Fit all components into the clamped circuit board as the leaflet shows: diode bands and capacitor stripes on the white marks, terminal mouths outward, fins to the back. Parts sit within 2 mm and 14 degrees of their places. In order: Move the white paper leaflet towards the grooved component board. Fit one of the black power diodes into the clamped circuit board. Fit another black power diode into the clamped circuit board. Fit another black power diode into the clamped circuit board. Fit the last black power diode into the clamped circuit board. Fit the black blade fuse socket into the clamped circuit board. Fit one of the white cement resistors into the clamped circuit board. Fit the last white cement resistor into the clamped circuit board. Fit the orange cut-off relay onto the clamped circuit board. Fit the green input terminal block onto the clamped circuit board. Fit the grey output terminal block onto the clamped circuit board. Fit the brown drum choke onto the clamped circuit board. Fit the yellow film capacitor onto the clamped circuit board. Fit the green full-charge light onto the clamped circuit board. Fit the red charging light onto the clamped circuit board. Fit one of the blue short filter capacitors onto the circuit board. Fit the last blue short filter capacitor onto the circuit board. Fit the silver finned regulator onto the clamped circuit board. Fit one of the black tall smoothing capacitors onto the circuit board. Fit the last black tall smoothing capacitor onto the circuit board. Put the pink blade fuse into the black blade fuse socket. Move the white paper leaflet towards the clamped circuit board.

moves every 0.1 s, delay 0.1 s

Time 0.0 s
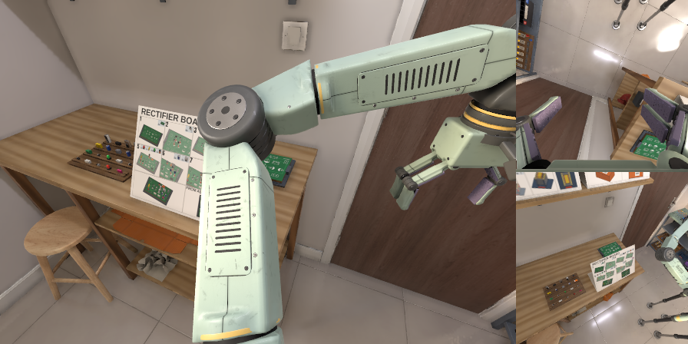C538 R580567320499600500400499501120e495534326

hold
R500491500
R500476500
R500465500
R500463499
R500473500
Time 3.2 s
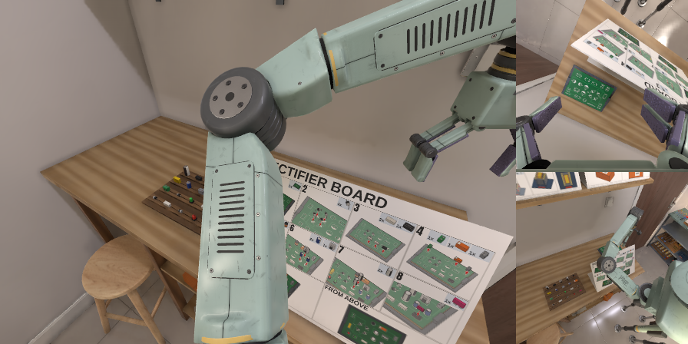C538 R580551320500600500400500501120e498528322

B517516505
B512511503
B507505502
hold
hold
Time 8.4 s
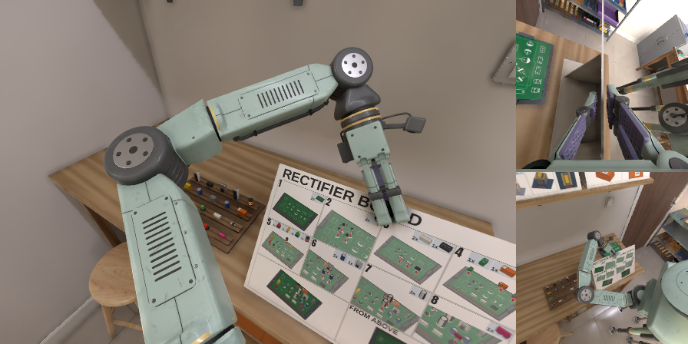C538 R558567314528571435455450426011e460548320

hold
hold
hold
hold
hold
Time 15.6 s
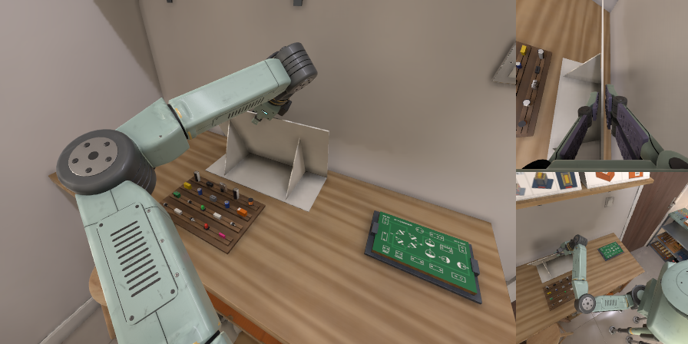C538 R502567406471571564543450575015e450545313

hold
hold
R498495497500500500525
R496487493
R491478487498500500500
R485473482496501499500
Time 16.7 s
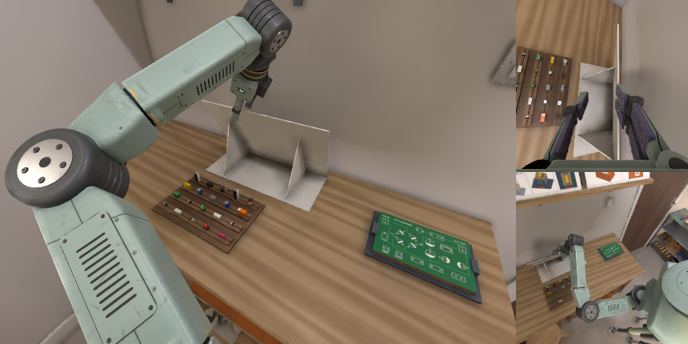C538 R488556394477583551544462581046e443541305

R465519479481504494540
R466529480481504494540e485507487
R467537480482503494540e484508485
R469544481484503494540e484508484
R473548484486503494534e485512486
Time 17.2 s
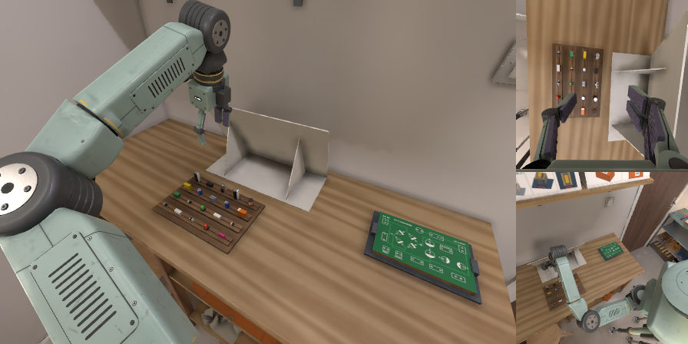C538 R470568383490597522547485587086e435545298

R477547487489502495500e488508488
R482544489491502496500e490510491
R486537491493502497500
R491526494495501498500
R495515497
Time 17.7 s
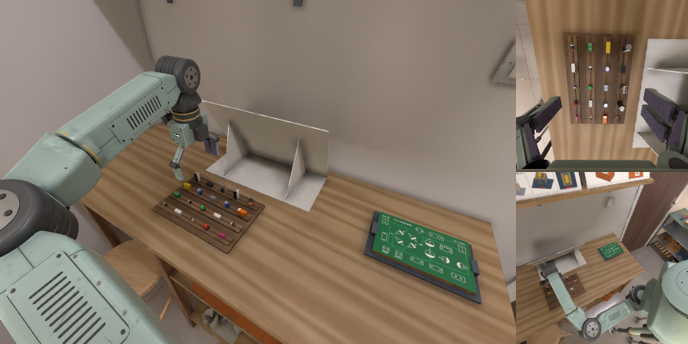C538 R459591376499600502550498587120e429551292

R498506499499500500500
hold
hold
R495494500500500500460
R488491499500501500460
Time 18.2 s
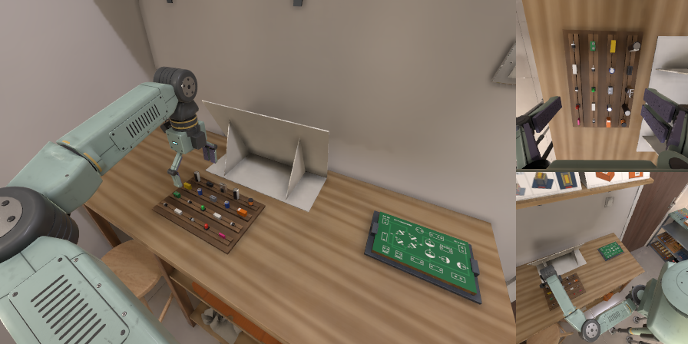C538 R458595376500600500550500586120e428553292

R479500499500501500460
R475516499500501500460
R479533500500501500460
R488543500500501500460
R495542500500500501460
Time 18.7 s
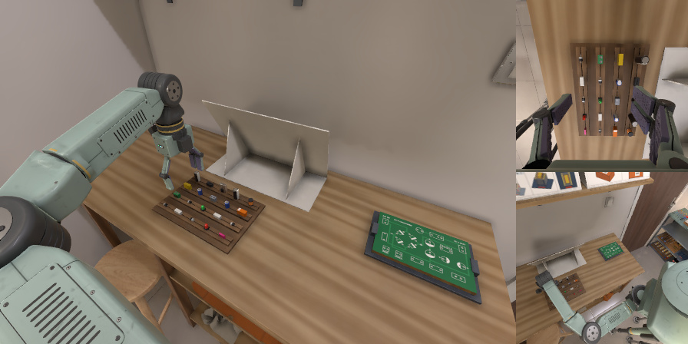C538 R448600375500600500552500586090e426556289

R498535500500500501460
R500525500501500500460
R500516500501500500460
R500507500500500500467
hold
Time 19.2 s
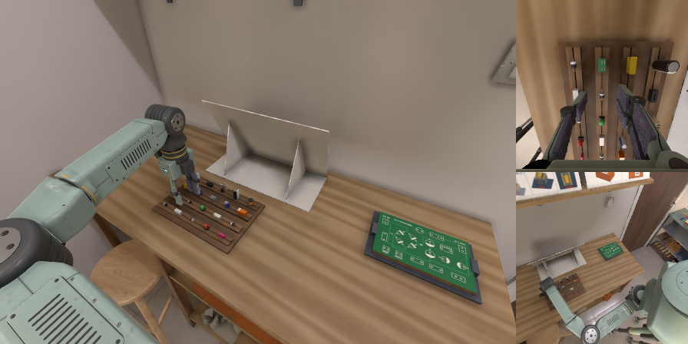C538 R447616375500600500552500585044e423564288

hold
hold
R500505500
R500510500
R500511500
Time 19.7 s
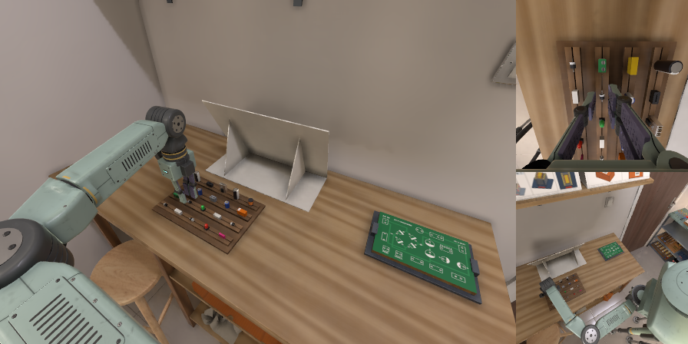C538 R447618375500600500552500585020e423565288

R500507500
R500503500
hold
R499500500500500500480
hold
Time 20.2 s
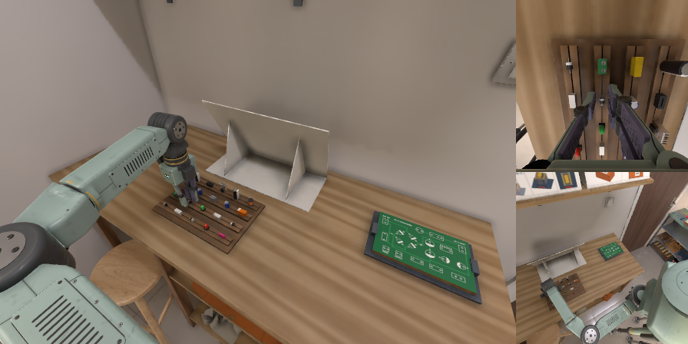C538 R447621375500600500552500585020e423566288

hold
hold
hold
hold
hold
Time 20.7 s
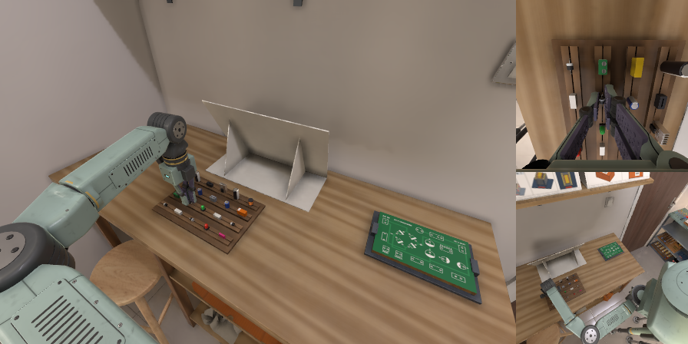C538 R446621375500600500552500585008e423566288

hold
R501498500
R501494500
R500486500
R502479499500501500500
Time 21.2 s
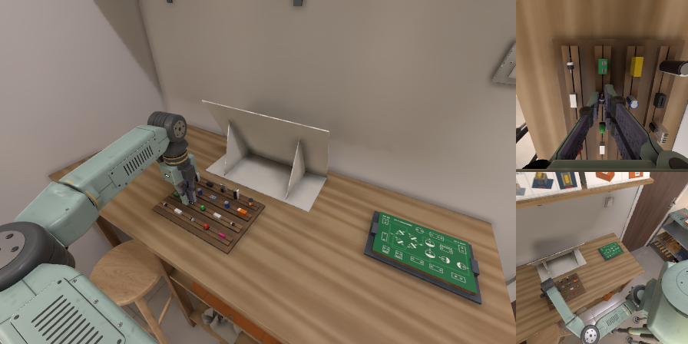C538 R447620375500600500552500585008e423566288

R513476491500506500500
R527478482500513500500
R538485476500518500500e497497493
R545491473499521500500
R548496473499522500500
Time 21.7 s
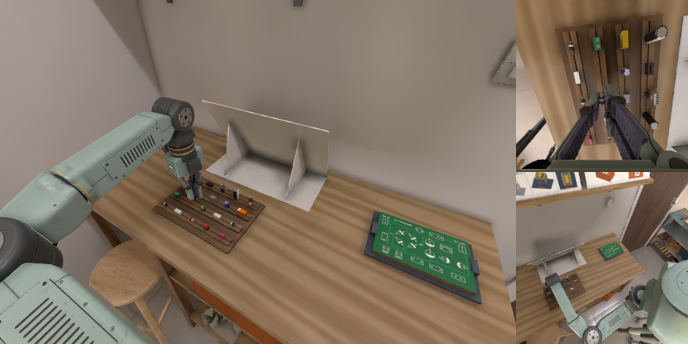C538 R457609369500600501565500576008e423561286

R550497473499523499500
R551499474499524499500
R551500476499524499500
R553501478499524499500
R554501479500524499500
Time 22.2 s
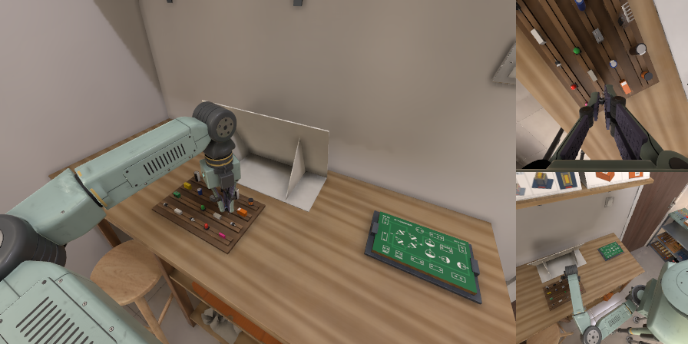C538 R482608355499600500590500543008e424560288

R554500481500524500500
R554500483500524500500e520502530
R554500486499524499500
R555501487499524499500
R555500488500524500500
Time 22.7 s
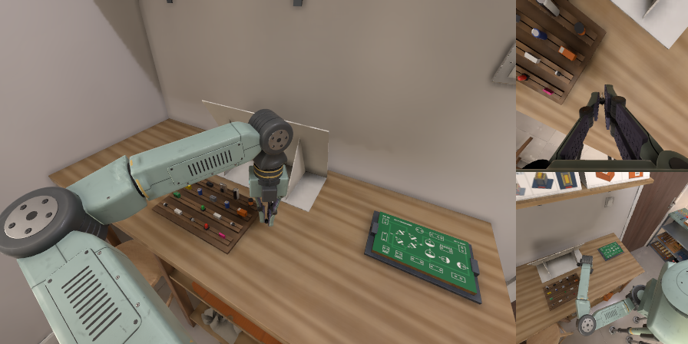C538 R510608346500600500600500501008e433560301

R555500490500523500500
R556500492500524499500
R556500494500524499500
R556500496500524499500
R557500497500524499500e548503528
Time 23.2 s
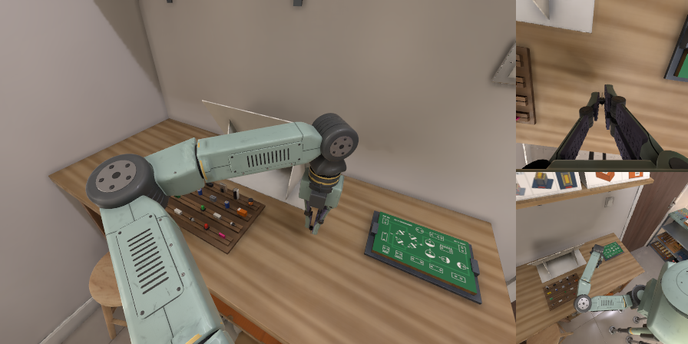C538 R536608341499600500593501462008e452558319

R555500500500523499500e549504524
R554500502501523499500e550502520
R554500503501523499500e552502517
R555501504501523499500
R556502507500523500500
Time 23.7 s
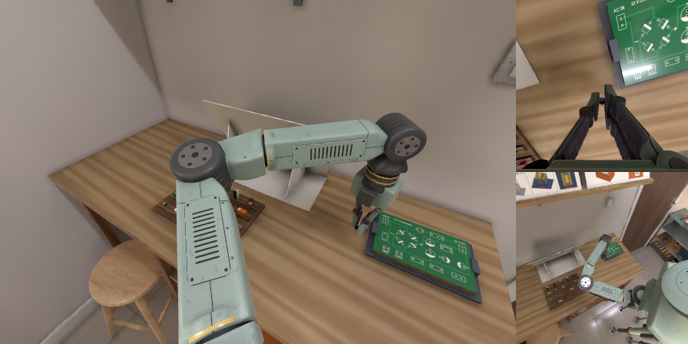C538 R569608341500600500565500424008e480559332

R553503509501521500500
R549503509501520499500
R542504509501517499500
R530506507500512499500
R518508505501507499500
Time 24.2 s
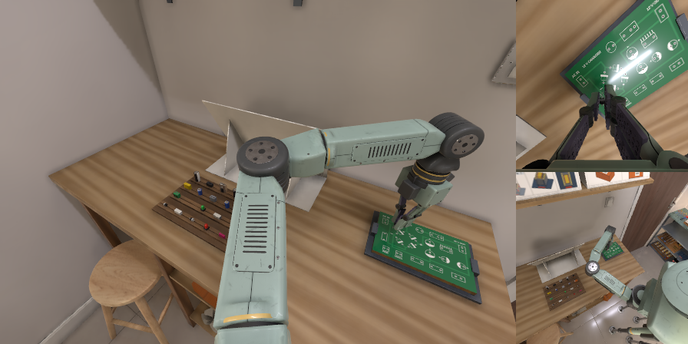C538 R596609345499600499532500405008e507560335

R507506503501503499500
hold
hold
hold
R501505500
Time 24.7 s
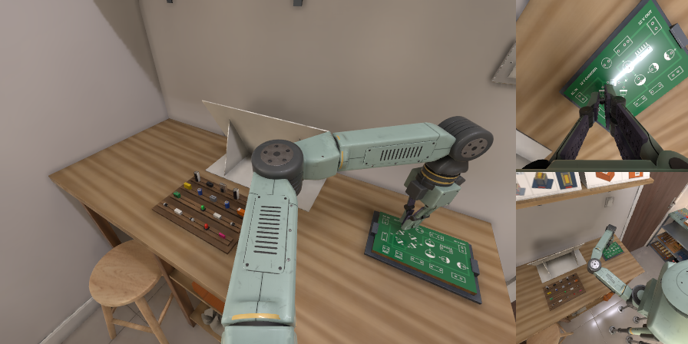C538 R601612346500600500525500403008e511562335

R501510500
R501513500
R500513500
R500510500
R500507500
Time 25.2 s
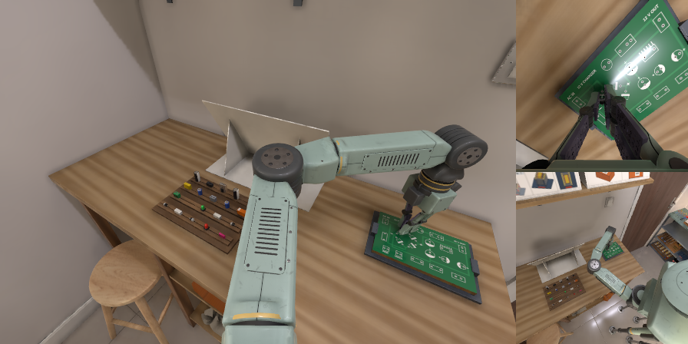C538 R601616346500600500525500403008e512564335

hold
R500501500
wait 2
R500501500
R500503500
R500504500
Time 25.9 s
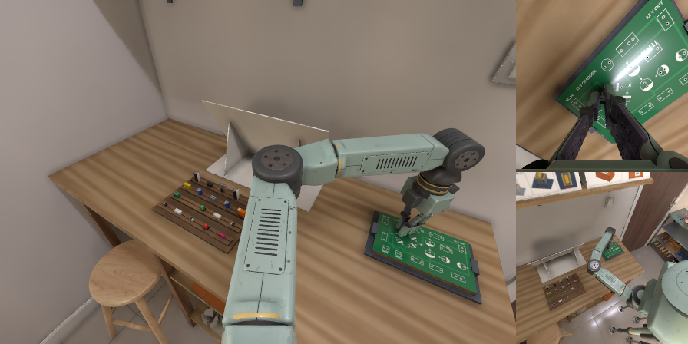C538 R601619346500600500526500403008e511565335

R500503500
hold
hold
R500501500500500500510
R500501500500499500509
hold
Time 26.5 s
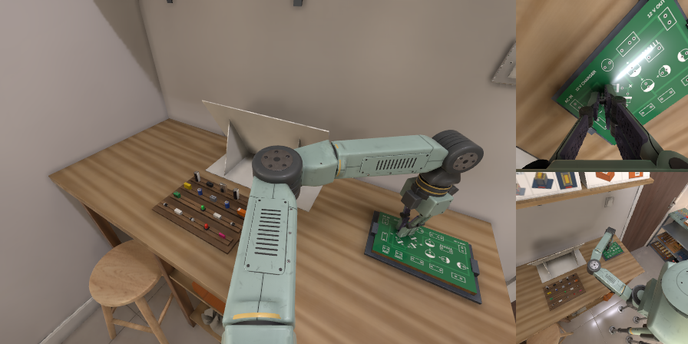C538 R601619346500600500526500403011e511565335

R500500500500500500500
R500495500
R500486500
R491480501500502500500
R474482502500504500500
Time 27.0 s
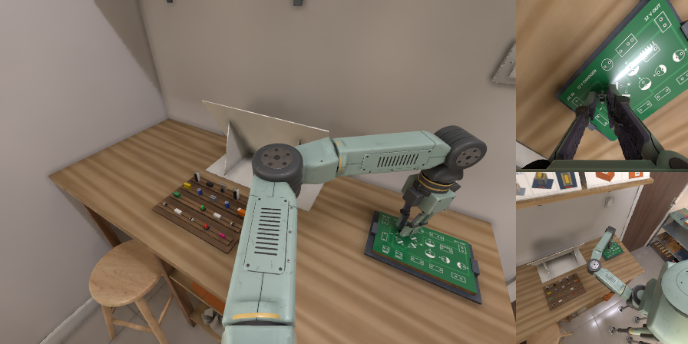C538 R601616346500600500526500403017e511564335

R458488503500506500504e459498501
R450495504500508500500e453504500
R446499504500509500500
R444500504499509501500
R446501503499508501500
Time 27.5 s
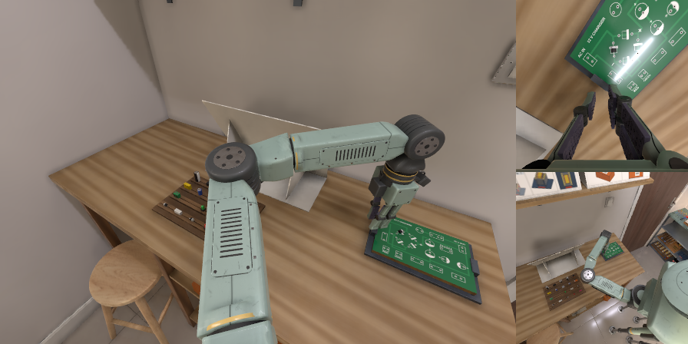C538 R577611348501600501513501401021e491563334

R446501504499508501500
R444500504500509500500
R444500504500509500500
R445500504500509501500e453497477
R445500505499509501500e456491474
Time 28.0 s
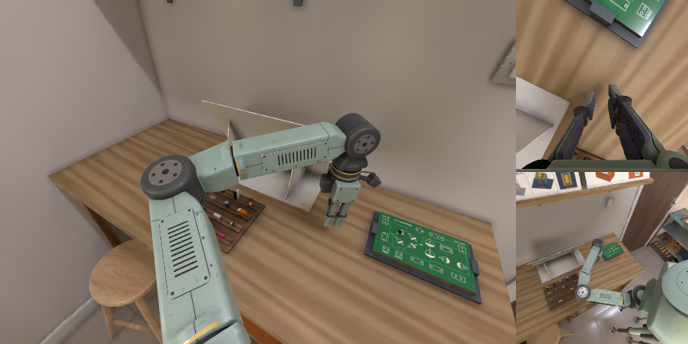C538 R548612349501600501497501400021e464565327

R445500504499509501500e458493472
R446500504500508501500e461503472
R446500504500508501500e462506470
R445500504500509501500e465507469
R445500504500509501500e468496466
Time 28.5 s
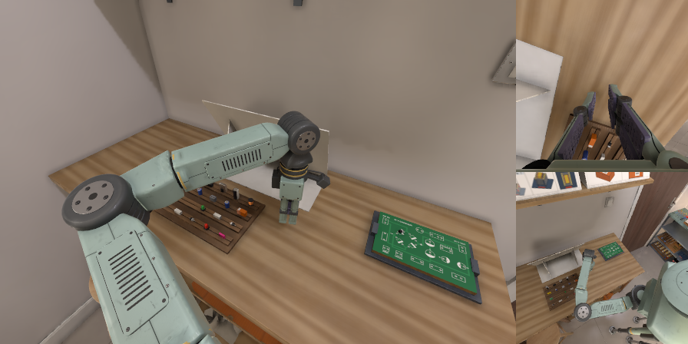C538 R522611351500600500483500401021e442565312

R444500504500509500500e470490463
R446500504500508500500e474494465
R446500504500508501500
R446501504500508501500
R445500504500509501500
